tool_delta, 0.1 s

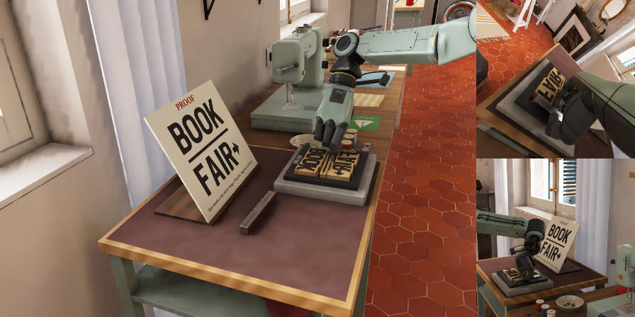R 214 441 907, -13 99 6, -39 0 -92, 7, tips 23 34 129, 26 68 128, 8 54 75, -13 52 67. Base. Camera 484, -3 44 90, 100 6 0

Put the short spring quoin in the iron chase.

R501500503500500500511t500496500i498515502m500499506r500498506 B500500500
